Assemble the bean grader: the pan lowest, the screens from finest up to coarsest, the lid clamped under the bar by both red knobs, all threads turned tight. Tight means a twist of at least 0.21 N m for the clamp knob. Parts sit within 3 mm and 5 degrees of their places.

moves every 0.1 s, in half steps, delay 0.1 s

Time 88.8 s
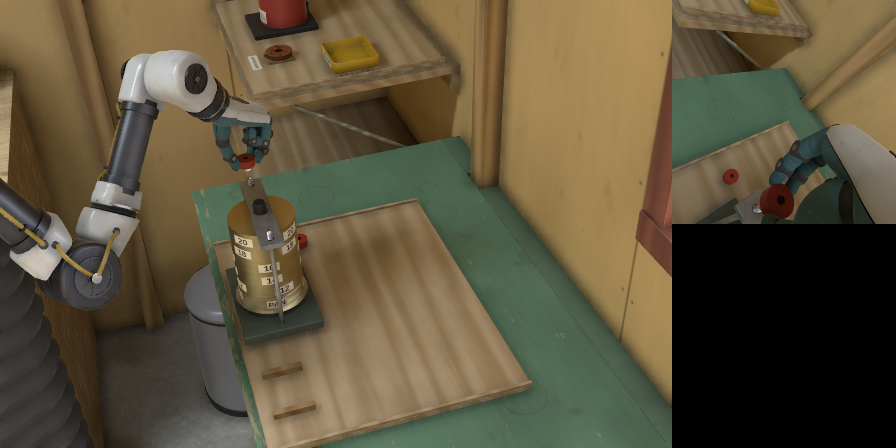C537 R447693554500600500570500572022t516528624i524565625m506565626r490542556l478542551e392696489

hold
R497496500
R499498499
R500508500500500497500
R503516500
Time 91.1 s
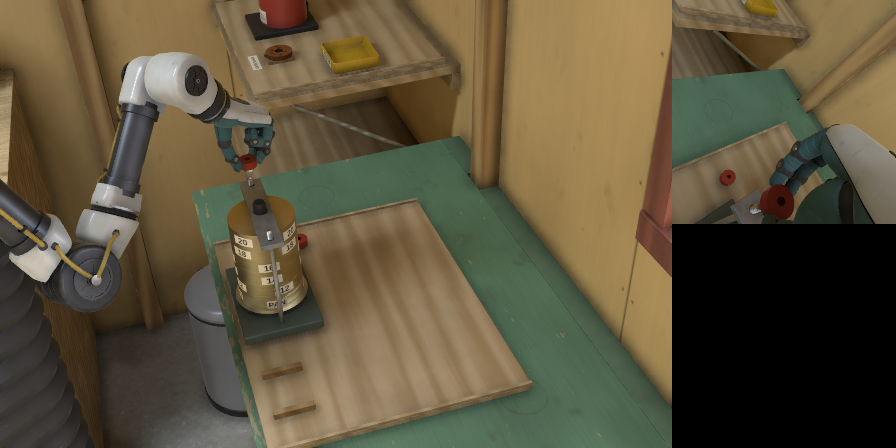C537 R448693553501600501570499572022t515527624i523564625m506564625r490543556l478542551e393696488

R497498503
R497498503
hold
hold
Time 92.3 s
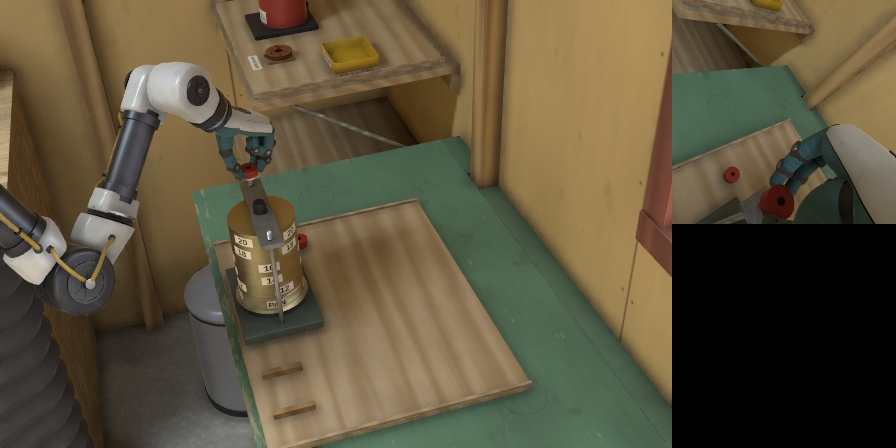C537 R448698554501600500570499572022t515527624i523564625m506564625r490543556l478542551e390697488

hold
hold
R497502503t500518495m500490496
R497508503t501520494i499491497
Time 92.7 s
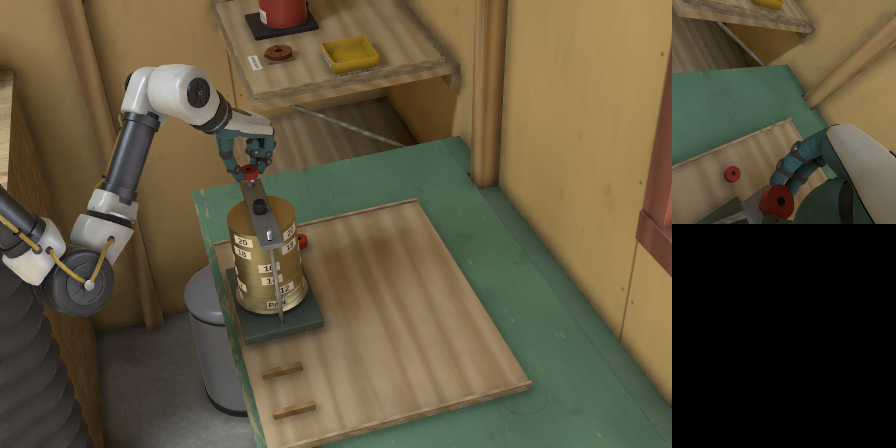C537 R448698554501600500570499572022t515527624i523564625m506564625r490543556l478542551e389697488

R497508500
R497504500500504500500
R499500501500520500500
R499500501500538500500t501517495i499493498m500491496
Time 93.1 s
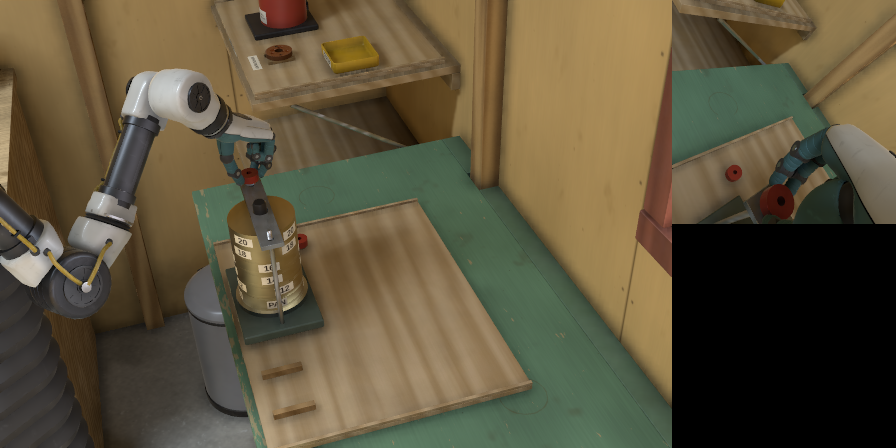C537 R448700554501600500571499571022t515527624i524564625m506564625r490543556l478542551e388698488

R499500501500562500500t501519495i498492498m500490496
R499500501499580499500t502520494
R497500500499590499500
R497500500499590499500
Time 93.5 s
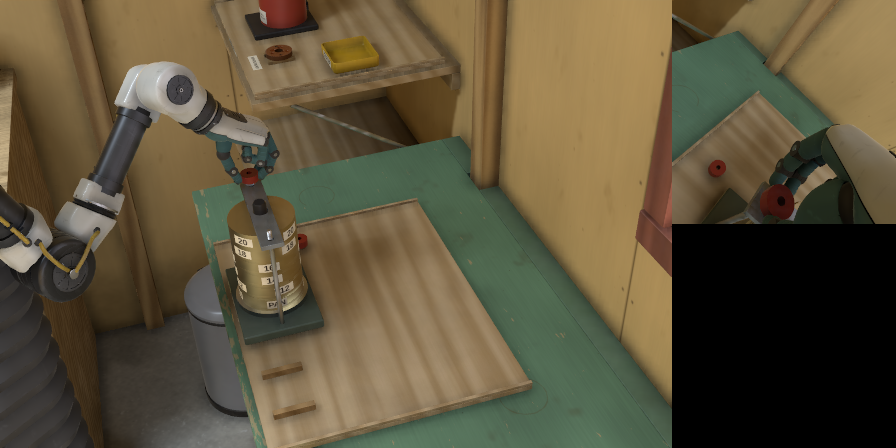C537 R448700554501600500594499534022t514527624i523564625m507564625r490543556l478542551e377699503

R499500499499590501500
R499500499499588501500t501515496i499493498m499492497
R499500499499572499500t500505499i500498499m500497499
R497500500499546499500t500499500i500501500m500501500
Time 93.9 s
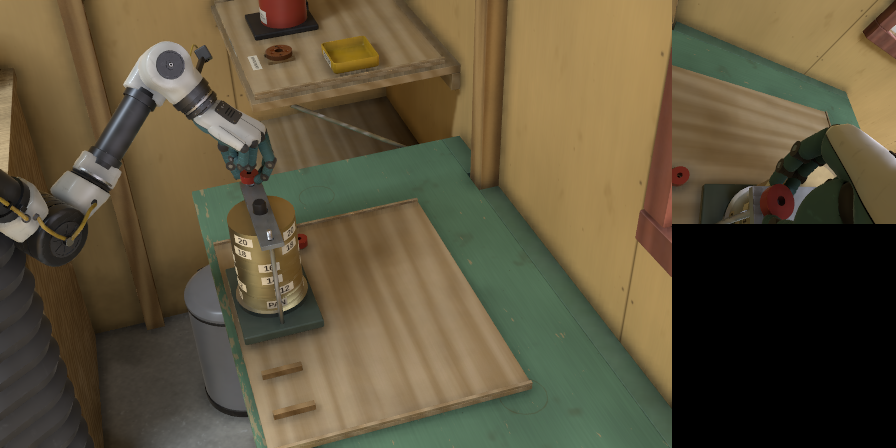C537 R448700554500600499595500467022t515527624i523564625m507565625r490543556l478542551e374695518

R496500498499504501500t500497500i500504500m501503500
R496500498499462501500m500503500
R497498497500426500500
R499494499501404501500m500502500r500499501l500500501
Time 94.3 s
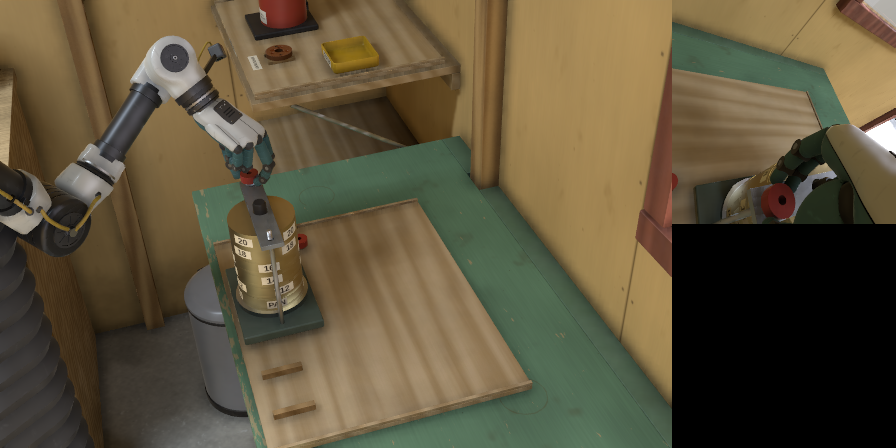C537 R448701554500600498593499462028t514525624i524567625m507567625r490543556l478542551e373695519

R497494500501396501500r500498504l501498503
R497496500501398499500t501500500r500499503l500499503
R497496500501404499500i500501500r500499507l501498505
R497496503501408501500l500500503
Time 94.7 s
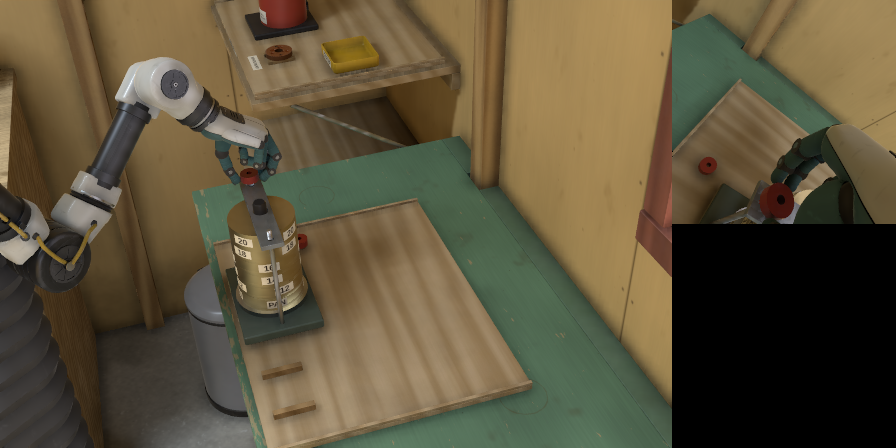C537 R448701553501600499594500535029t514524624i524568625m507569626r490541559l478541553e378699502

R497496503501412501500l500500503
R496496501501412501500r500500502l500500502
R496494501500412503500t500501500r500500502
R497496500500408503500
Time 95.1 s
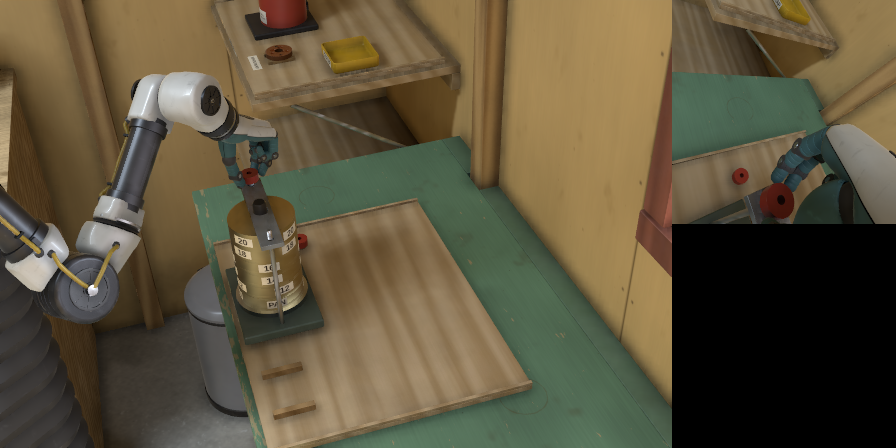C537 R448700554501600499550500587030t515524624i524569625m507569626r490541564l478540557e396694479

R499496501500400503500l501500501
R500496503500396503500
R500494503503394503500t500502500i500499500m499497500l501499501
R499494501503408503500t500505500i500496500m499494500
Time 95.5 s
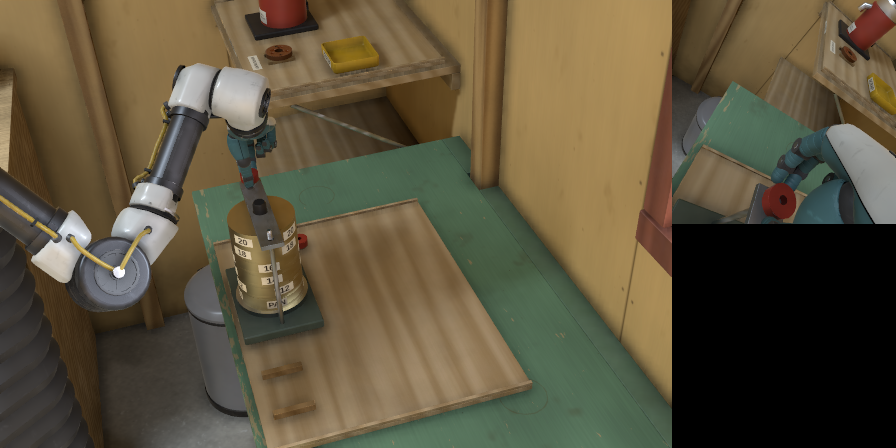C537 R448701553501600499478502597029t515525624i524569625m507569626r490541566l479540559e410683474

R499494501501430501500t499500500
R499494501500474500500t500499500i500496500m500497500
R497496500500524500500i500496500m500500499
R497498497499566499500t500502499i500501500m500499499
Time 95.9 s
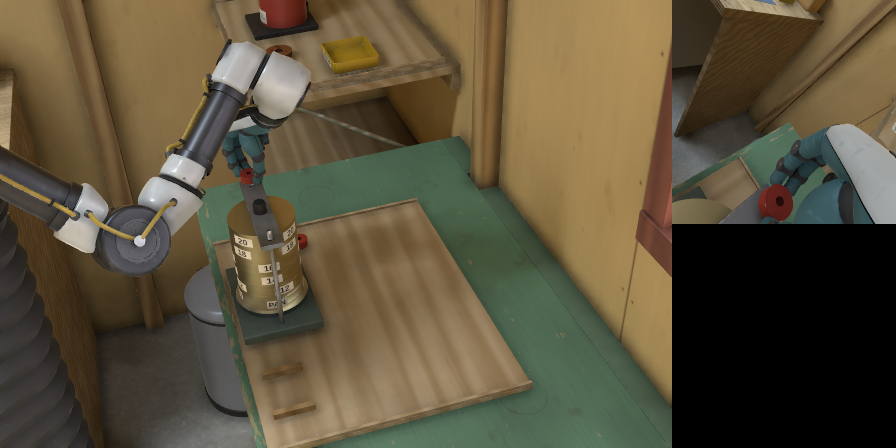C537 R448700554500600500434500575025t515524625i524565625m506565626r490541566l479539559e414680486

R497498497499594499500t501510498i499498499m500495498r500500499l500500499
R497496500500606500500t501516496i499494498m500491497r500500497l500500497
R499496501500606500500t502520495i498489497m500488496l501500497
R497498503501600499500r500500497
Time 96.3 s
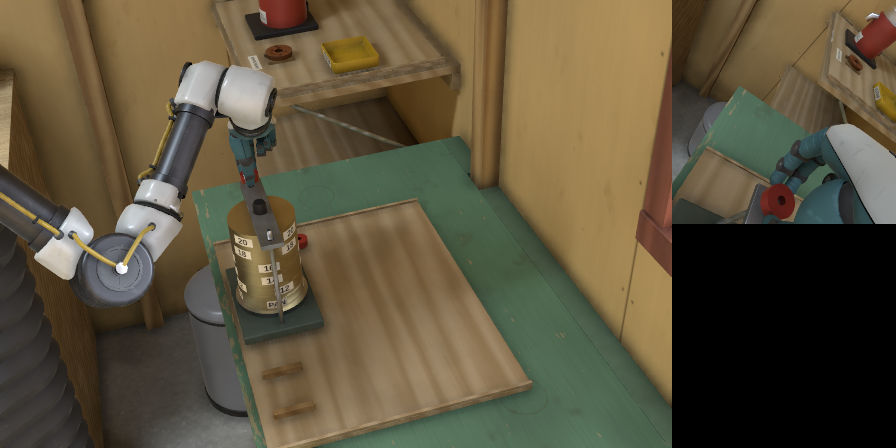C537 R448700553500600499492501600023t515527624i524566625m506566625r490541565l479539558e409683472

R497496503500596497500r500500497l501501498
R497496500499594499500i499491497l501500498
R497496500499592499500r500500497l500500498
R497498500499590499500l500500498
